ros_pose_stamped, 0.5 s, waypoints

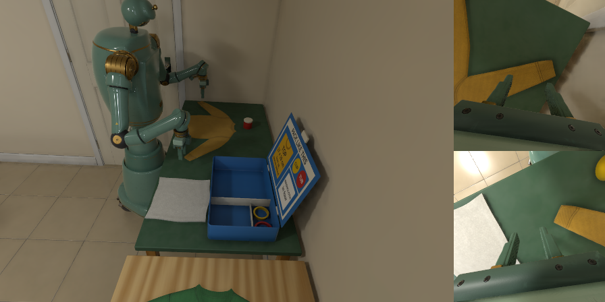R 326 -344 852, -1 0 -100, 15 99 0, 40. L 356 408 854, -1 0 -100, -14 99 0, 61. Base. Camera 521 -1304 1597, 2 80 -59, 100 1 5
right_pose: {position: {x: 0.3255, y: -0.3438, z: 0.8520}, orientation: {x: -0.075, y: -0.997, z: 0.002, w: 0.005}}
right_gripper: {position: 0.0400}
left_pose: {position: {x: 0.3565, y: 0.4080, z: 0.8535}, orientation: {x: 0.072, y: -0.997, z: 0.000, w: 0.003}}
left_gripper: {position: 0.0610}
base: {forward: 0.0000, left: 0.0000, turn_left: 0.000}

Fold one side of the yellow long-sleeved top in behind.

right_pose: {position: {x: 0.3254, y: -0.3439, z: 0.8508}, orientation: {x: -0.075, y: -0.997, z: 0.001, w: 0.006}}
left_pose: {position: {x: 0.3535, y: 0.4228, z: 0.8395}, orientation: {x: 0.048, y: -0.999, z: 0.000, w: 0.004}}
left_gripper: {position: 0.0530}
base: {forward: 0.0000, left: -0.0002, turn_left: 0.000}
